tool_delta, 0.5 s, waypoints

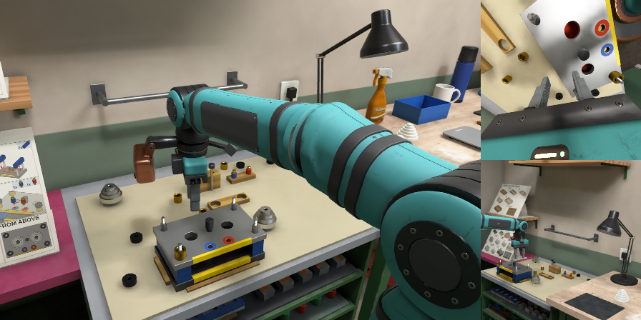R -90 463 701, -1 100 0, 25 0 -97, 44. Camera 601, 2 45 89, 100 -4 0

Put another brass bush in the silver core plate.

R538400556501501500500
